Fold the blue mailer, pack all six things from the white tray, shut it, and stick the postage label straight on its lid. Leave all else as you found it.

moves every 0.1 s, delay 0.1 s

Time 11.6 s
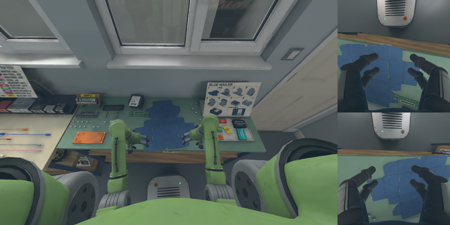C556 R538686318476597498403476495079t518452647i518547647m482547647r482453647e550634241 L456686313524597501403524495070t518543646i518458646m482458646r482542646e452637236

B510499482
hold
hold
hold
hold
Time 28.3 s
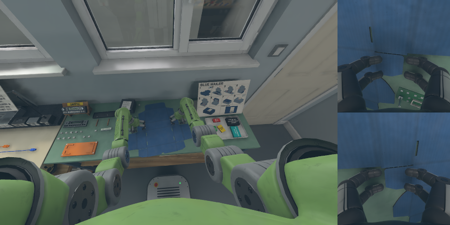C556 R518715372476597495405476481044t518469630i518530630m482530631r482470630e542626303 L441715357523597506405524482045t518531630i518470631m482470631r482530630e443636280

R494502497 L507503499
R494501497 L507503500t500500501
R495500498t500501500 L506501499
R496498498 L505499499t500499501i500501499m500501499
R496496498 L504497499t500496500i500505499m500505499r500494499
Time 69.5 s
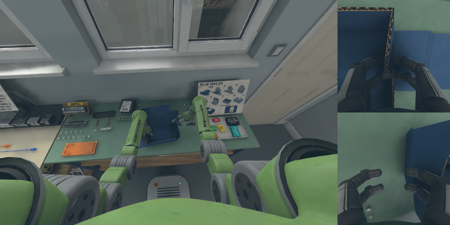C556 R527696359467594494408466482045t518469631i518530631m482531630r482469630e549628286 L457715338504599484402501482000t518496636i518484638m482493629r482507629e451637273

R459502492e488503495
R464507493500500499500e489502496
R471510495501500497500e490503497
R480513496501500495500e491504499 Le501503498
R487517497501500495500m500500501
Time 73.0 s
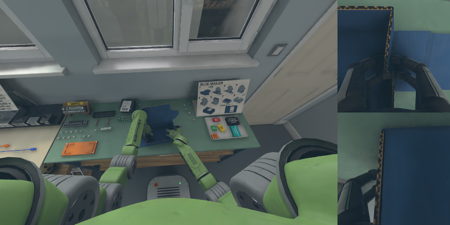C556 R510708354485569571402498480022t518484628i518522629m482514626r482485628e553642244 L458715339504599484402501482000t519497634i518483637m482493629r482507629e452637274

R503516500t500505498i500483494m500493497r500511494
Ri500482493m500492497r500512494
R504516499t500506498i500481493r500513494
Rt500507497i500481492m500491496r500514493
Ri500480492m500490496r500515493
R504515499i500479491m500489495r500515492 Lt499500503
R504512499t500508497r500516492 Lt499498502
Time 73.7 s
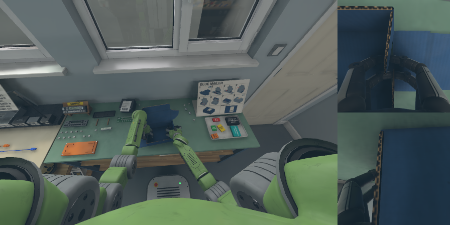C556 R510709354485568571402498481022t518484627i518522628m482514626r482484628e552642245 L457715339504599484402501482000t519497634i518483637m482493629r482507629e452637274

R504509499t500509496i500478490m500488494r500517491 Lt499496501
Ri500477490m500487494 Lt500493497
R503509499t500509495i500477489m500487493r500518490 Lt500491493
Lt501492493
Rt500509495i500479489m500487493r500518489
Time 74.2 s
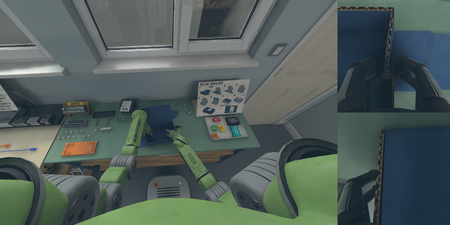C556 R510709354485569571402498481016t518485627i518518628m482513625r482485628e552642244 L457714338504599484402501482000t518497636i518484637m482493629r482507629e452637274

Rt500509495m500486493r500519489
Rt500510494i500481488r500519488
Rm500486493r500519488
R501511498t501510494i500482488m500486492r500520487
R501515498m500486492
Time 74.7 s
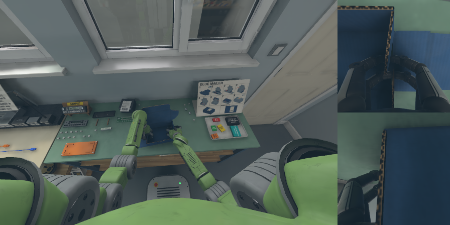C556 R510709354486570570402499481009t518487627i518512627m482511625r482487627e552642245 L457715338504599484402501482000t519497636i518484637m482493629r482507629e452637274

R501516498i500485489
R501516498i500487491
hold
hold
R501511498r500519488
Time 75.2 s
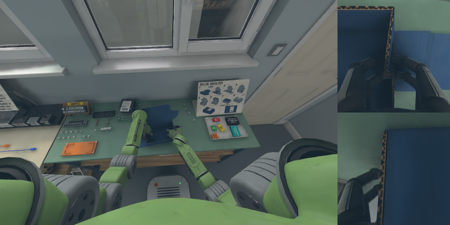C556 R510709354487570570402500481006t519488627i518509626m482510624r482487626e552642246 L457715339504599484402501482000t519498636i518484637m482493629r482507629e451637274

R501507498
R501506498
Rt499509494i500486490
R500506498
hold
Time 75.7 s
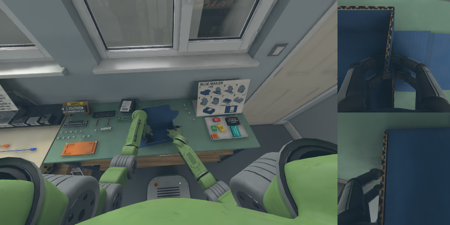C556 R510709353487570570402500481005t519488627i518509626m482510625r482488627e552642245 L457714338504599484402501482000t519498636i518484637m482493629r482507629e452637273

Rm500487492
hold
R500507498t500507495i500488492m500489494r500517490 Lt500498499
R500515498t500504497i500493495m500494497r500512493 Li500506501m500505498r500495498
R500522498t500501499i500496497m500497499r500509496 Lt500498499
R501525498t501500500i500499499m500499500r500506497 Li500505501
R502526498t500499500i500501500m500502501r500505498
Rt500499501i500502501m500503502r500504499
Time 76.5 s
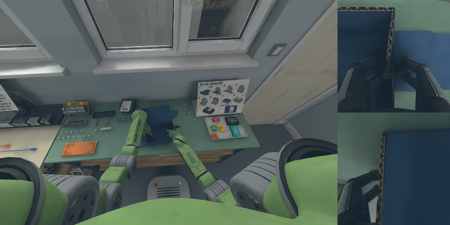C556 R510710355486571569402500481006t518487627i518509625m482509625r482487627e551643247 L457715339504599484402501482000t518499636i518485637m482493630r482507629e451637275

Ri500503502m500504502r500504499
Rt500500501r500504499
Ri500503501m500502501r500503499
R504521500t500501499i500500499m500500499r500505498 Lt500498499i500504501m500504498r500496498
R504516500t500505497i500494496m500494496r500511495 L497510495t500499500i500502501m500502500r500498500
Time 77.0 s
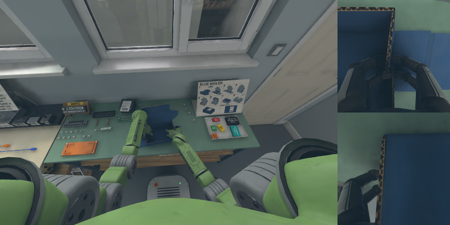C556 R509711354486573567402500479011t518484628i518512627m482513627r482485627e551642248 L457715339504599484402501482000t518499636i518485636m482493630r482507629e451637275

R504512500t500506497i500492496m500493496r500512494 L497508495t500501500i500500501m500499500r500501500
R503510501t500511496i500489496m500489496r500517493 L498507496t500502500i500499500m500499500r500501500
R503510500m500492498r500517493 L498506496t500503500i500499500m500498500r500502500
Ri500491497m500492498 L498504496t500503501i500498501m500497500r500502500
L499499497t500509501i500496500m500494501r500506501
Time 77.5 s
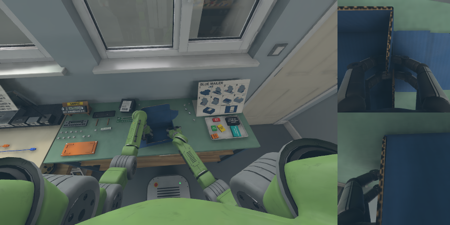C556 R510711353486573567402500480005t518487628i518508625m482509625r482487628e552642246 L457715337503599483402500482001t518500635i518483635m482491630r482509629e452637273

Rt500509495 L499486499t500519498i500493497m500487501r500514501
Rm500491496 L500469501t500523496i500490495m500484500r500517500
R503511501 L499452501t500519496i500488496m500482500r500518501
L495444500500500499500t500513497i500490498m500486502r500514503
L474454496504499497500t500506499i500496500m500493501r500507502
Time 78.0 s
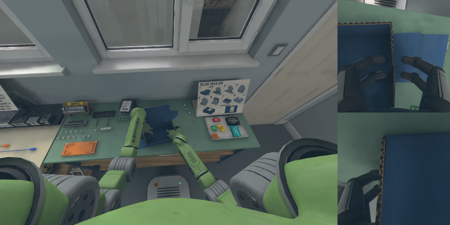C556 R510711353486573567402500479005t518487629i518509626m482509626r482488629e552642245 L457703336503599483402500482035t518525632i518473631m482475630r482526630e452635270

L452472492508499494500i500499500m500499500r500501499
L437490488511498492500i500501500m500502499r500498498
L435503488511498492500t500500499
L450528490508498494500
L468547495505499497500
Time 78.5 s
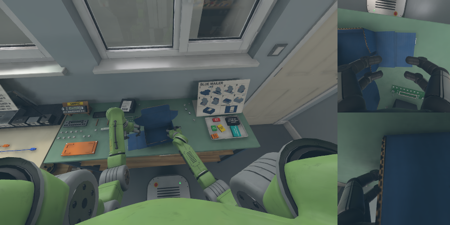C556 R510711353485573567402500479005t518487629i518509626m482510626r482488629e552642246 L435690333514599498403513481046t518531631i518469631m482469631r482531631e447635260

L484551498
L493542500
L498525500
L500510500501500501500
hold
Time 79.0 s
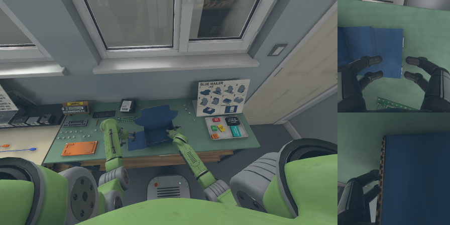C556 R510711353485573567402500479005t518487629i518509626m482510626r482488629e552642245 L426710331517598502403518481045t518531630i518469631m482470631r482531631e445640259

L501501501
L501501500500499500500
L501500496500498500500
L501500492500496500500
L502506494
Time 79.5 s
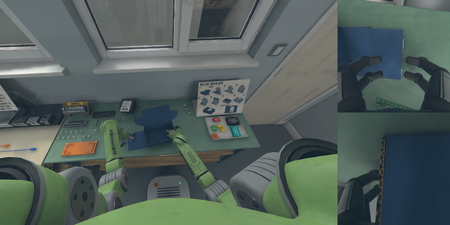C556 R510711353485573567402500479005t518487629i518509626m482510626r482488629e552642246 L426710330517598503404517480045t518531630i518469631m482470631r482531631e445640258

L502512498
L501514501
L501512502
L501508502
L502505501
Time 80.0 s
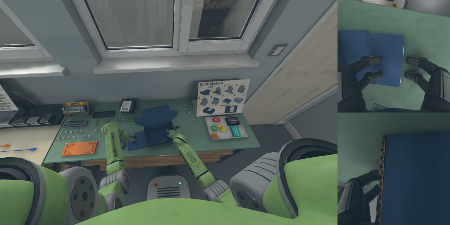C556 R510711353485573567402500479005t518487629i518509626m482510626r482488629e552642246 L426715328517598504404517477045t518531630i518469631m482470631r482531630e446641257

L504504501500500500500t500500501
L507504502r500500501
L509504502
L509503502r500500502
Lt500501502
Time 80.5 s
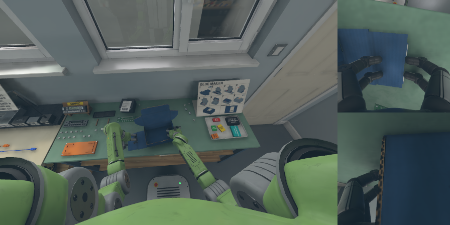C556 R510711353485573567402500479005t518487629i518509626m482510626r482488629e552642246 L428715329516599504404516477045t518530630i518469631m482470631r482530630e446641257

L504502501
L504501501t500498500i500503499m500503499r500497499
L503499501t500496499i500507498m500506498r500493498
L503496501501500497500i500506498
L503493501501500495500
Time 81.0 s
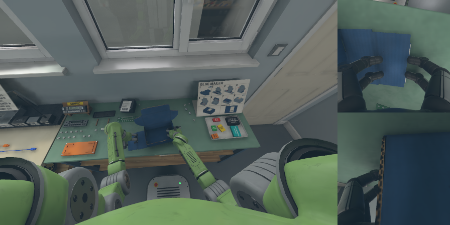C556 R510711353485573567402500479005t518487629i518509626m482510626r482488629e552642246 L429714329516599504404516477045t518533631i518472630m482472630r482532631e447641256

L505489502502500493500
L507488502502500491500t500495499
L507490502502500491500t500496499i500499501m500499501r500494499
L507493502501500492500t500496499i500498501m500498501r500495499
L507497502501500495500t500497499i500497501m500497501r500496499
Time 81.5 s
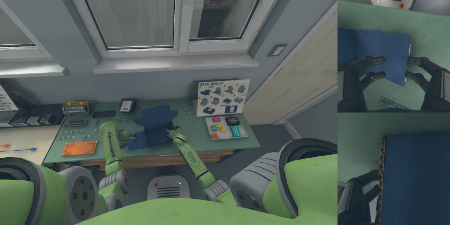C556 R510711353485573567402500479005t518487629i518509626m482509626r482488629e552642246 L430709330527596507406528478042t518534631i518476629m482475629r482533631e446640256

hold
Li500498500
Lt500495499i500499500r500494499
L505501502500500498500t500494499i500501500m500501500r500492499
L508494502i500502499m500502499r500492498
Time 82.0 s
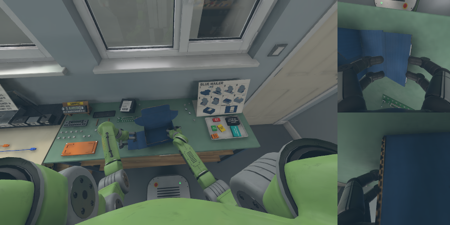C556 R510711353485573567402500479005t518487629i518509626m482509626r482488629e552642246 L431708330530595508407531478047t518535631i518472630m482472630r482535631e446640256

L512487503500500497500
L517484504
L517485504r500494499
L509487502499500501500i500499500m500499500r500495500
L497491499498500504500i500499501m500499501
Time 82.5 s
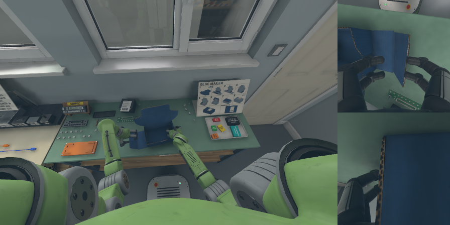C556 R510711353485573567402500479005t518487629i518509626m482510626r482488629e552642246 L435700331532595508408533478041t518531630i518474629m482474629r482530629e446638256

L484500498498500508500t500500501i500495502m500495502r500501502
L478514496497500510500r500502501
L483520497498500508500m500497501
L492512499i500499500m500499500
hold
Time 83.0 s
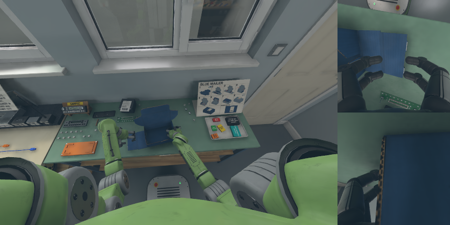C556 R510711353485573567402500479005t518487629i518509626m482510626r482488629e552642246 L428704329519598505405520477045t518530631i518470631m482470631r482530631e446639256

hold
R500501501500500500500
hold
hold
R501501500i500489494
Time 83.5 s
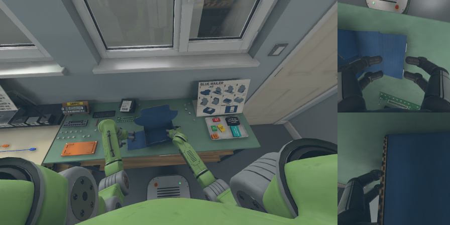C556 R510710352485574565402500478005t518488629i518509627m482510626r482488629e552642245 L428704328519598505405520477045t518530631i518470631m482470631r482530631e446639254

hold
L500500499
R503505499504501501500 L498507498500500501500
R506511498507502501500 L495516496499500502500
R506512498507502501500 L495516496
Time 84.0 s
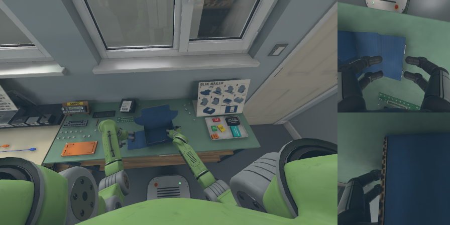C556 R510711353485573567402500479005t518488629i518509626m482510626r482488629e552642245 L427705328519598505404519477045t518530631i518470631m482470631r482530631e447639255

R505514498 L497508499500500501500
hold
R506514498
hold
L500501504500501500500
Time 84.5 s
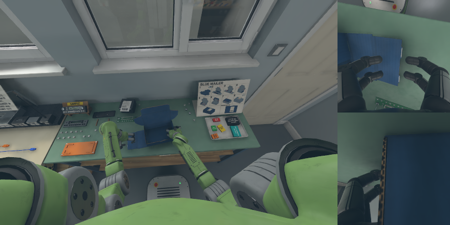C556 R510711353486572568402499480005t518488629i518509626m482510627r482488629e552642245 L426709327517598504404518477045t518530631i518470631m482470631r482530631e446640255

L499503509500502500500
L500509509500502500500
L502516506
L504516502
L507510501
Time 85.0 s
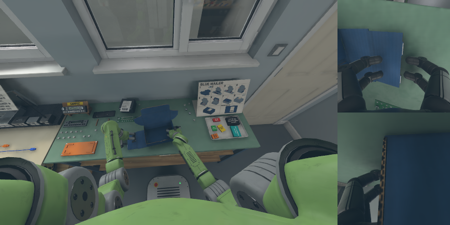C556 R510711353485572567402499479005t518488629i518509626m482510626r482488629e552642245 L426714330517598503404518480045t518530631i518470631m482470631r482530631e445640258

L509504502501500499500
L510502502501500497500
L509500501501500495500r500501500
L507497501501500493500
L504497501501500494500
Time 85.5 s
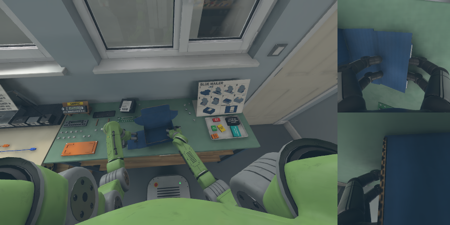C556 R510711353485572568402499479005t518488629i518509626m482510627r482488629e552642246 L430715331521598505405522480044t518530630i518470631m482470631r482530630e445641259

L502498501t500501500
hold
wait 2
Lt500499500
L505499501500500499500
L518494504501500494500
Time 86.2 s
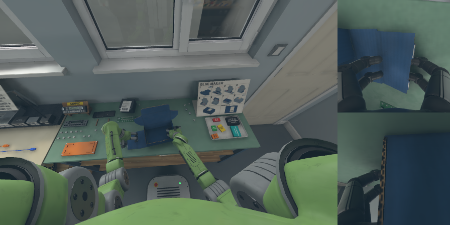C556 R510711353485572567402499479005t518488629i518509626m482510627r482488629e552642245 L431714331525597505406526480045t518531631i518470631m482470631r482531630e445640258

L529489507502500492500
L525487506501500494500
L517485504r500499500
L513481503
L514478503
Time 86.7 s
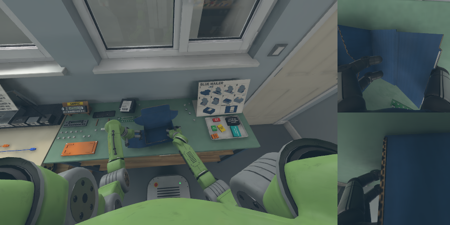C556 R510711353485572567402499479005t518488629i518509626m482510626r482488629e552642245 L441708333533594507408534481045t518531631i518470631m482470631r482531631e446639258

L517476504
L521477505
L526480506r500498500
L529484507t500499499
L530487507
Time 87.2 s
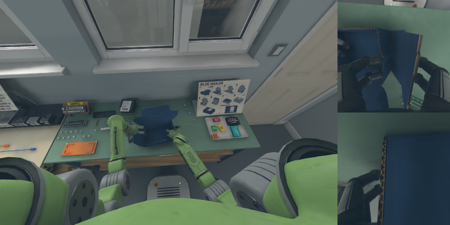C556 R510711353485572567402499479005t518488629i518509626m482510627r482488629e552642245 L450697335533594507408534480045t518531631i518470631m482470631r482531631e448637256

L531490507r500498500
L531493507
L531497507r500498500
L529500507
L521499506t500500501
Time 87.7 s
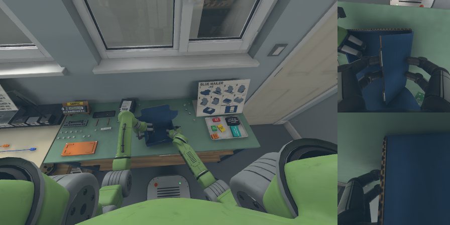C556 R510711353485572567402500479005t518488629i518509626m482510627r482488629e552642245 L465692338533594507408533480045t518531630i518470631m482470631r482533631e450636258

L497491503r500494500
L472483500
L454483498
L447487497
L444493497
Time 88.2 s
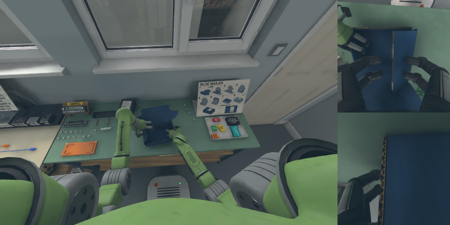C556 R510711353486572567402499480005t518488629i518509626m482510627r482488629e552642245 L463687339533594507408534480045t518531631i518470631m482470631r482529631e449634259

L443497497r500501500
L443502496r500502500
L444508495
L448520494r500502500
L457530494500500501500
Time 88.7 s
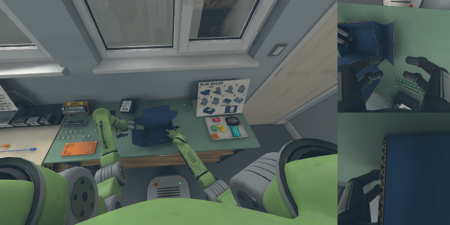C556 R510711353485572567402499479005t518488629i518509626m482510627r482488629e552642245 L432686338535594507408535481045t518531631i518470631m482470631r482529631e442632264

L479534497
L498529500
L504517501
L502506500
hold
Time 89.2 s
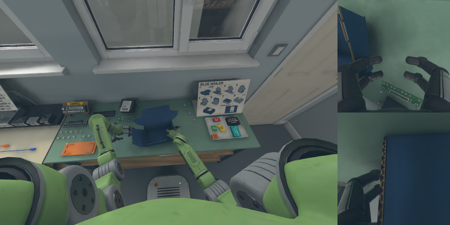C556 R510711353485572567402499479005t518488629i518509626m482510627r482488629e552642245 L422699336534594507408535481045t518531631i518470631m482470631r482531631e439635266

hold
L514499501500499500500e506504495
L529497503500498500500e512505491
L537493505e513503491
L537487507e511499494
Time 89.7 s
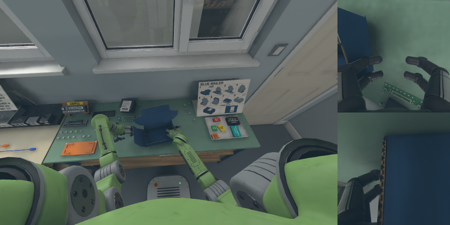C556 R510710353485572567402499479005t518488629i518509626m482510627r482488629e553642245 L428698337534594508408535480045t518531631i518470631m482470631r482531631e442636264

L537487509e509499497
L538489510
L540496510
L540502510500500500500
L535507508500500501500
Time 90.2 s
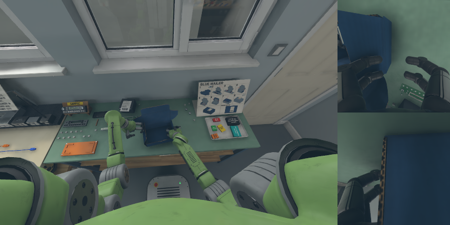C556 R510711353485572567402499479005t518488629i518509626m482510627r482488629e552642245 L447694341533594508408534479045t518531631i518470631m482470631r482531631e446636262

L527510507499500503500
L519513504499500504500
L513516503499500505500
L507519502499500505500i500498501m500498501
L504519501499500504500
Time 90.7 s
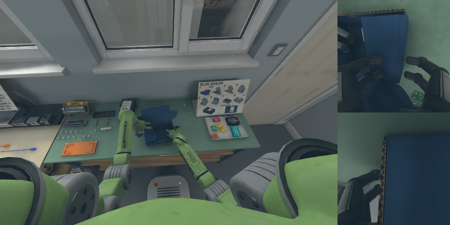C556 R510711353485572567402499479005t518488629i518509626m482510627r482488629e552642245 L459698344529596507407529479044t518531631i518471630m482471630r482531631e449637263

L501512500i500498501m500498501
L500505500500500501500
Lm500499501
hold
Rt500509494m500489494r500516490 L501501500500500501500t500497500r500498500
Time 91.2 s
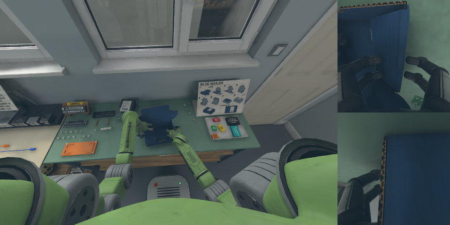C556 R510711353485572567402499479005t518488629i518509626m482510627r482488629e552642245 L460704344524597506406525478046t518531631i518469631m482469631r482531631e450638264

Ri500488494m500488494 L501504499504500505500t500494500r500495500
Rr500517489 L502507498508500509500r500495500
L500508497512499512500t500501500r500495500
L499508497514498513500t500501499i500502499m500501499r500498499
L498508497515498514500t500497498i500508498m500507498r500493497
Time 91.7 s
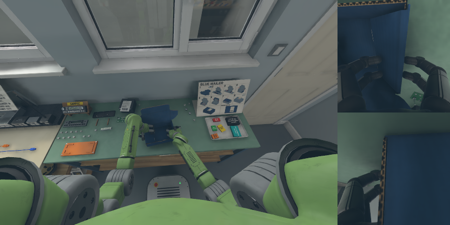C556 R510711353485572567402499479005t518488629i518509626m482510627r482488629e552642245 L460706343514598515404517480043t518527631i518468631m482468631r482526631e451640257

L497507497515498514500t500497498i500506498m500506498r500496498
L496506496516498512500t500497499i500505499r500496499
L496505495517498510500t500498500i500504500m500503499r500497500
L497504495519498508500t500498500
L498503495520499507500t500498500i500504500m500502500r500498500
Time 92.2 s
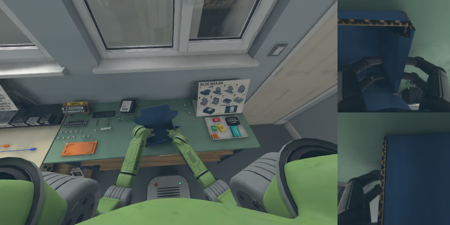C556 R510711353485572567402499479005t518488629i518509626m482510627r482489629e552642245 L458709342493591541402502478035t518524629i518473629m482474629r482521629e450642241

L498502495520500506500t500497500i500505500m500503500r500497500
L498501496519500505500t500497500i500506499m500504500r500496499
L499501497515500503500t500496499i500507498m500505499r500495499
L499502498510501502500t500496499i500509498m500505499r500495499
L498503499t500496499i500510497m500505498r500495498
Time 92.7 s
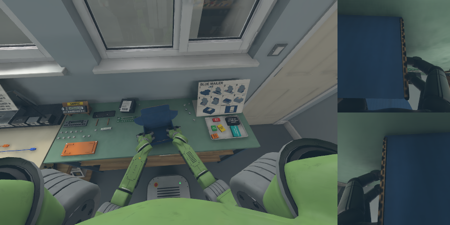C556 R509711353485572567402499479005t518488629i518509626m482510627r482489629e552642246 L457708341485573567403501477030t518520629i518474630m482479629r482516628e446642228

Lt500496499i500511497m500505498r500495498
L498504499500500501500t500497499i500512496r500494497
Lt500498499i500513496m500503499r500494497
L498506499t500498499m500504499r500493497
L497508499t500497499i500514495r500492496
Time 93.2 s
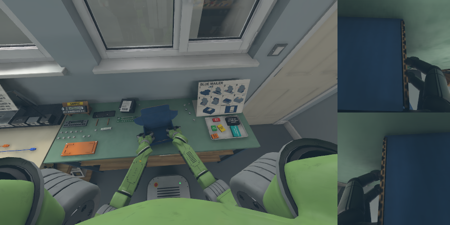C556 R509711353485572567402499479005t518488629i518509626m482510627r482489629e552642246 L457708341485569570402501478024t518515628i518476629m482484627r482514628e445642227

L497510499m500505498r500491496
L497512499t500496499i500515495
L497514499m500506498r500489495
L497516498t500495498i500516494m500507497
L497516498i500517494m500508497r500488494
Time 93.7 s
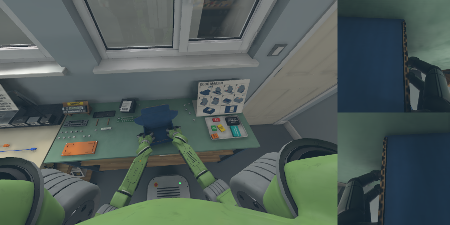C556 R509711354485572567402499480005t518488629i518509627m482510627r482488629e552642247 L457709342485569571403502478023t518515628i518476628m482484627r482515628e445642228

Lt500494497i500518493
Li500519493m500509496r500486493
hold
Rt501511493i500486492m500487492r500518488 Lt500492496i500520492m500511495r500485492
Rt501514490i500481488m500482488r500523483 L497511498i500521491r500484491
